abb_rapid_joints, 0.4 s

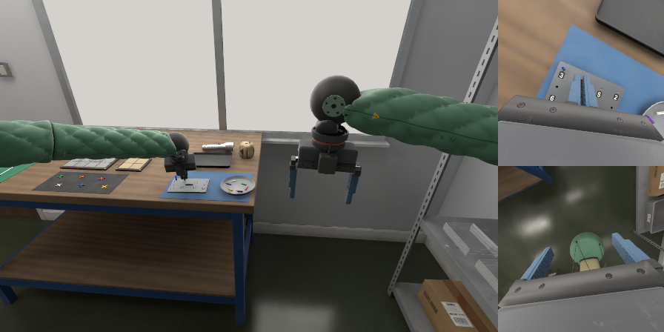R joints 96 36 -81 118 -81 99 -98, 639 -48 231, 0 0 -100, 0 -100 0, 110. L joints 102 49 -118 86 70 -56 67, 970 445 33, 47 18 -87, 35 -94 0, 4. Torso joints 617. Camera 154 20 552, 87 17 -47, 19 -98 0
T_ROB_R: MoveAbsJ [95.5,36.4,-81.1,117.6,-80.8,98.6,-97.7], vmax, fine, tool0;
T_ROB_R: g_MoveTo 110.0;
T_ROB_L: MoveAbsJ [102.0,49.5,-118.5,85.7,70.1,-55.8,66.7], vmax, fine, tool0;
T_ROB_L: g_MoveTo 4.2;
Set_torso [616.7];

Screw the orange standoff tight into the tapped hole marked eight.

T_ROB_R: MoveAbsJ [95.5,36.4,-81.2,117.6,-80.8,98.6,-97.8], vmax, fine, tool0;
T_ROB_L: MoveAbsJ [99.3,53.8,-114.5,83.6,87.4,-44.6,19.5], vmax, fine, tool0;
T_ROB_L: g_MoveTo 0.2;
